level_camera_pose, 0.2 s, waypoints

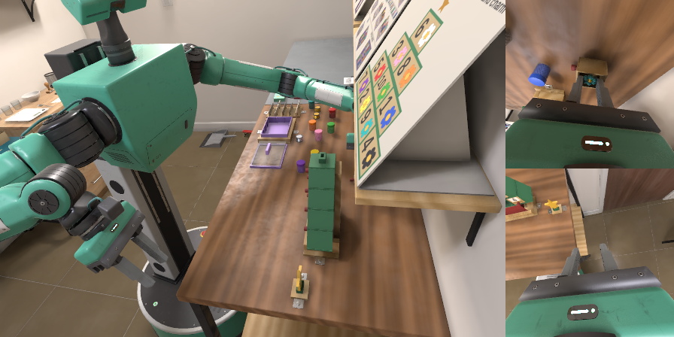R -247 450 343, 50 86 -13, -25 0 -97, 40. L 265 653 799, -10 91 -41, 97 0 -25, 26. Base. Camera 697, -9 59 80, 99 14 0
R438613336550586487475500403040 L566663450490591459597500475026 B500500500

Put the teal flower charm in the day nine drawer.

L566665450490591459597500475000
